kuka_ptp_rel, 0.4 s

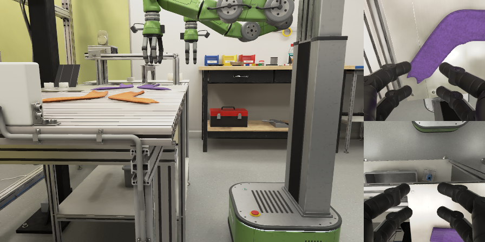R joints -12 -35 94 58 108 162 30, 429 -124 920, 0 0 -100, 0 100 0, 35, tips 18 -26 147, 18 25 147, -18 25 147, -18 -25 147. L joints -8 11 72 27 55 -141 143, 578 125 920, 0 0 -100, -17 -98 0, 35, tips 18 26 147, 18 -25 147, -18 -25 147, -18 25 146. Torso joints 672. Base. Camera 412 1273 891, 5 -98 -19, -100 -5 -1

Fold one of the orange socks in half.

R: PTP_REL {A1 -0.51, A2 0.50, A3 -0.10, A4 -0.47, A5 -0.26, A6 0.08, A7 0.35}
R: GRIP(35.5)
L: PTP_REL {A1 0.41, A2 0.13, A3 -0.29, A4 0.06, A5 0.09, A6 0.15, A7 -0.45}
L: GRIP(36.0)
SET_base({forward 5.7, left 18.3, turn_left -0.02})
